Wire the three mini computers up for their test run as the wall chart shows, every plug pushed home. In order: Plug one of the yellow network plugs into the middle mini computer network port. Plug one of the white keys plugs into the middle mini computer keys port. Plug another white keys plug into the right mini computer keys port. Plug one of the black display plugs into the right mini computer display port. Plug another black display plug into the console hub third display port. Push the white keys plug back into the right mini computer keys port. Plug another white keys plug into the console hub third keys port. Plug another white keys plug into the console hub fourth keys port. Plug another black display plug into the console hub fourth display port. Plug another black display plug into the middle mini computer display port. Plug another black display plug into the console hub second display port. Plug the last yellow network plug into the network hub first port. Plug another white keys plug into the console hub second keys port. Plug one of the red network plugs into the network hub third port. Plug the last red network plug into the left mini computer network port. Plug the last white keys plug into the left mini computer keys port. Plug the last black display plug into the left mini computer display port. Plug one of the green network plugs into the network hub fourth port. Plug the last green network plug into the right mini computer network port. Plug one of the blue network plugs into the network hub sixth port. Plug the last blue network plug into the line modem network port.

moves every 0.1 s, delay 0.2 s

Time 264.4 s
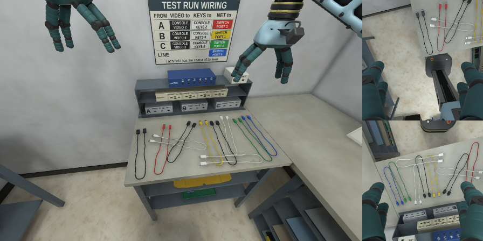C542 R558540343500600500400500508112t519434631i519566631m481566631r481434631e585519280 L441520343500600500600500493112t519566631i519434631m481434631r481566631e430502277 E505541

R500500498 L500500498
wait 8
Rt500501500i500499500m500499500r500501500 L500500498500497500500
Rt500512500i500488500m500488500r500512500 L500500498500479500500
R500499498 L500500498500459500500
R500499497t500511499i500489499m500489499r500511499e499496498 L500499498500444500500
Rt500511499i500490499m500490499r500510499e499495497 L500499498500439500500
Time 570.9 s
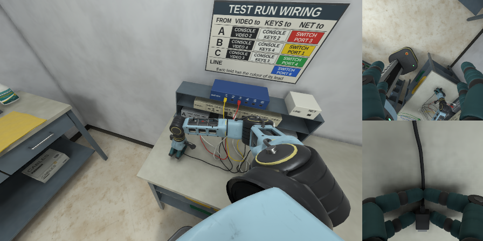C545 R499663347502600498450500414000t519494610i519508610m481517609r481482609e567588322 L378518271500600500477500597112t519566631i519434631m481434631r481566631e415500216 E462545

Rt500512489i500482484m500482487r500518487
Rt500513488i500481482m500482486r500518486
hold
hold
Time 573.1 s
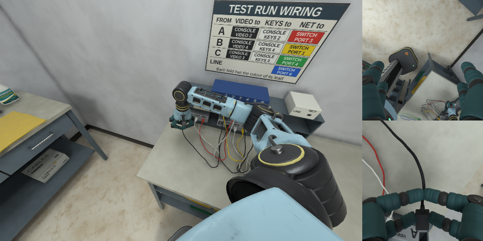C545 R502628365500600502400500496000t519495609i519507609m481514608r481485608e569579326 L378518271500600500477500597112t519566631i519434631m481434631r481566631e415500215 E462545

R509533530
R507550521501508500500
R507556517
R509549519
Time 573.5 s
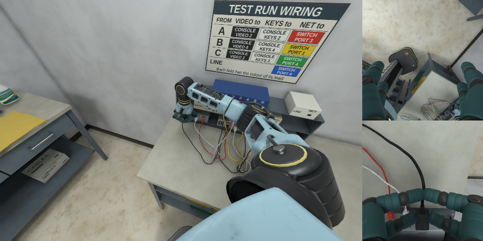C545 R505633378501600502405500531000t519495609i519507609m481514608r481485608e564580328 L378518271500600500477500597112t519566631i519434631m481434631r481566631e415500215 E462545

R510538521
R509526522
R508516520
R506509514
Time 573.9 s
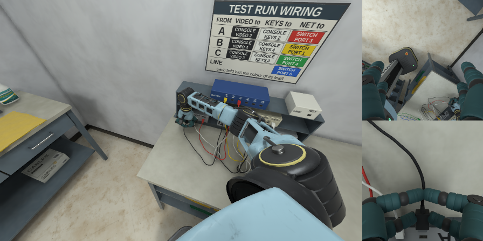C545 R508649385501600502406501533000t519495609i519507609m481514608r481485608e559584327 L378518271500600500477500597112t519566631i519434631m481434631r481566631e415500215 E462545

R504504508
hold
hold
hold
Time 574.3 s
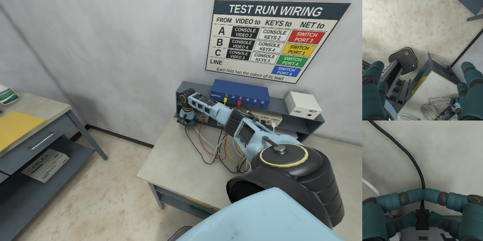C545 R510652390501600503405500533000t519495609i519507609m481514608r481485608e554585327 L378518271500600500477500597112t519566631i519434631m481434631r481566631e415500215 E462545

R500499498
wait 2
R501499502
R502498505
R502498507
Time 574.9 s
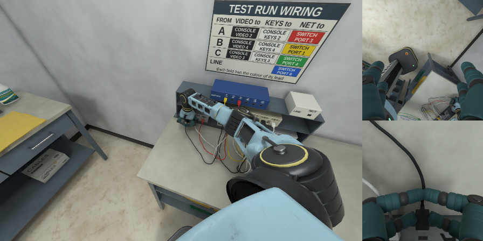C545 R510652390501600503405500532000t519495609i519507609m481514608r481485608e554585327 L378518271500600500477500597112t519566631i519434631m481434631r481566631e415500215 E462545

R502498507
R503499506
R503499505
R502497504
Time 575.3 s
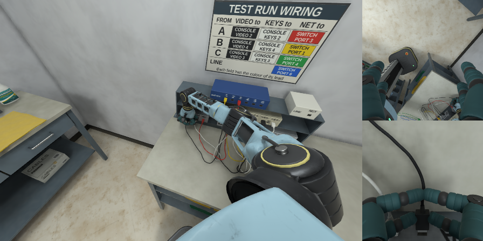C545 R510652393501600503405500532000t519495609i519507609m481514608r481485608e552584328 L378518271500600500477500597112t519566631i519434631m481434631r481566631e415500215 E462545

R501495502
R501496502
R502497504
R503498506
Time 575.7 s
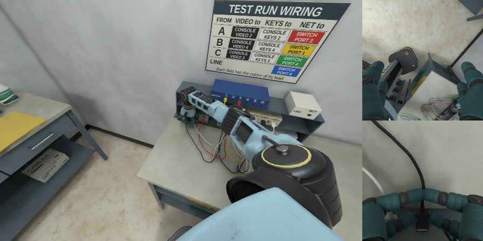C545 R511652395501600503405500532000t519495609i519507609m481514608r481485608e550583329 L378518271500600500477500597112t519566631i519434631m481434631r481566631e415500215 E462545

R504498507
R504498508
R504499508
R504500508
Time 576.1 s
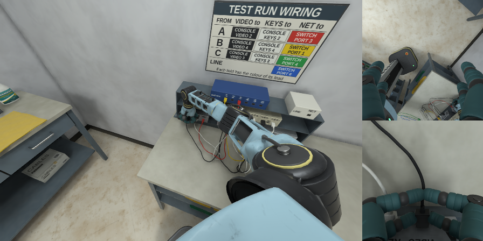C545 R511651397501600503405500532000t519495609i519507609m481514608r481485608e549583330 L378518271501600500477500597112t519566631i519434631m481434631r481566631e416500216 E462545

R504500507
R503500503
R502500499
R501499498
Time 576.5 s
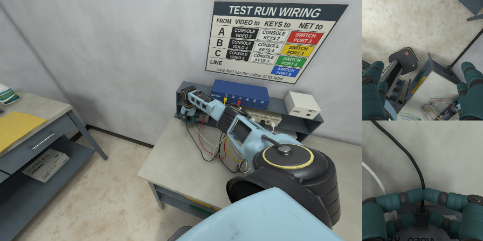C545 R512651398501600503405500532000t519495609i519507609m481514608r481485608e547582331 L378518271501600500477500597112t519566631i519434631m481434631r481566631e416500217 E462545

hold
hold
hold
hold
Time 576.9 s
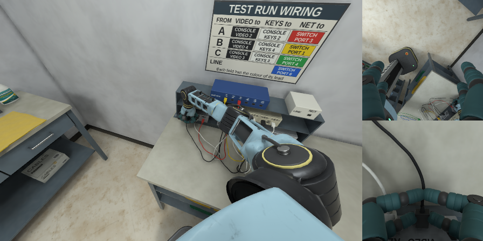C545 R511651396501600503405500532000t519495609i519507609m481514608r481485608e549583329 L378518271500600500477500597112t519566631i519434631m481434631r481566631e415500215 E462545

hold
R502498502500499501500
R503498504499499501500
R504499507
R504499509
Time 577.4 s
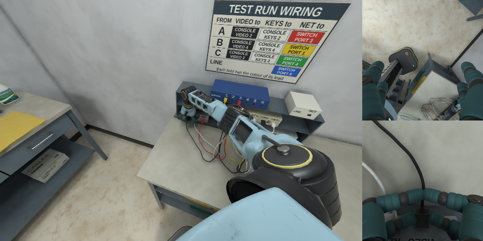C545 R511651396501600503405500532000t519495609i519507609m481514608r481485608e549583329 L378518271500600500477500597112t519566631i519434631m481434631r481566631e416500215 E462545

R504499509
R504499508
hold
hold
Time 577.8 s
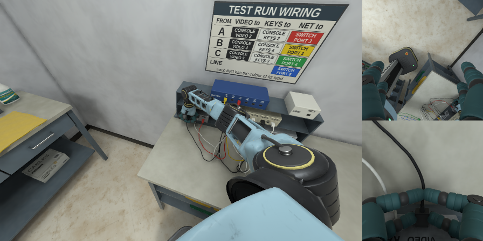C545 R512651399501600502405500531000t519495609i519507609m481514608r481484608e546582331 L378518271501600500477500597112t519566631i519434631m481434631r481566631e416500217 E462545

R502499503
R501499498
R501499497
R501499498
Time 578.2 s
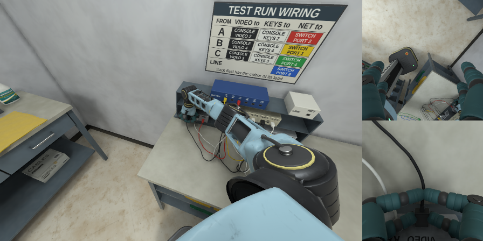C545 R512651399501600503405500531000t519495609i519507609m481514608r481484608e546582331 L378518271501600500477500597112t519566631i519434631m481434631r481566631e416500217 E462545

hold
hold
hold
hold
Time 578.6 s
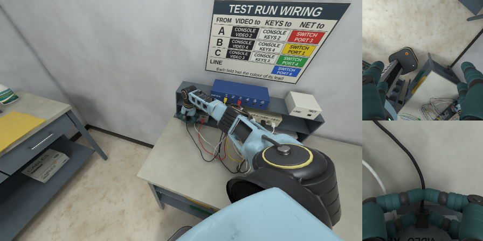C545 R511651397501600502405500531000t519495609i519507609m481514608r481484608e548583329 L378518271500600500477500597112t519566631i519434631m481434631r481566631e415500215 E462545

Rt500510491i500484485m500485488r500516488
Rt500500496i500495493m500493495r500509494
Rt500490499i500508499m500503500r500499500
Rt500486500i500514500m500506501r500495501
Rt500485502i500515502m500506501r500495501
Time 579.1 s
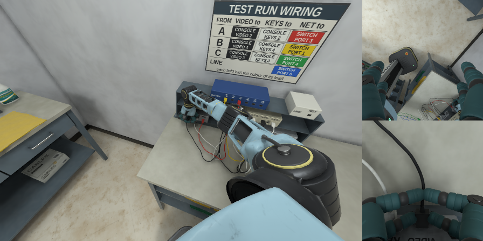C545 R512651397500600502405500531000t519495609i519507609m481514608r481484608e548582329 L378518271500600500477500597112t519566631i519434631m481434631r481566631e415500215 E462545

Rt500492501i500509501m500505501r500496501
Ri500503500m500502500r500498500
R500499498
R500496498t500501500m500499500r500501500
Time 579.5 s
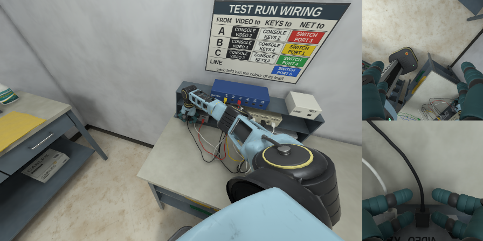C545 R512651397500600502405500531024t519479609i519520609m481520609r481480609e548582329 L378518271500600500477500597112t519566631i519434631m481434631r481566631e415500215 E462545

R500490497r500501500
R498485492
R495483483
R493478475e524498498
